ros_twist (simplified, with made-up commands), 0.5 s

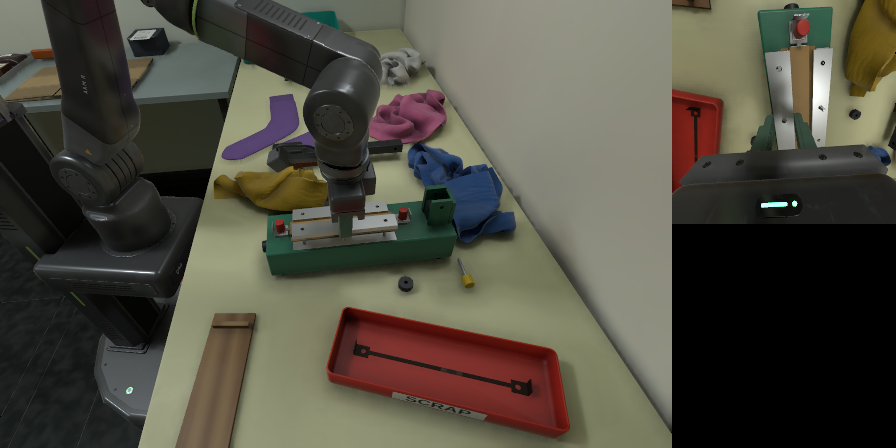R 552 -109 112, -2 14 -99, -20 97 14, 28. Base. Camera 597 -527 529, -10 70 -71, 99 10 -4

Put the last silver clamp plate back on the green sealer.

twist: {linear: {x: -0.001, y: 0.000, z: -0.018}, angular: {x: 0.00, y: 0.00, z: 0.00}}
gripper: {position: 0.024}
cmd_vel: {linear: {x: 0.000, y: 0.000}, angular: {z: 0.000}}
